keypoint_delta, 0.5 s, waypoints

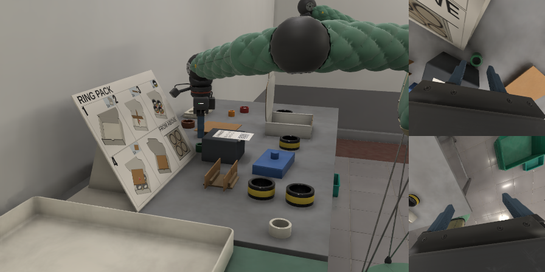R 487 208 2098, 0 100 0, 41 0 91, 110. L -9 391 1313, 0 100 0, -2 0 100, 48. Base. Camera 457, 0 29 96, 100 -1 0

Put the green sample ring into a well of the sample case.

R500500500500500500500500500 L499544500 B500500500
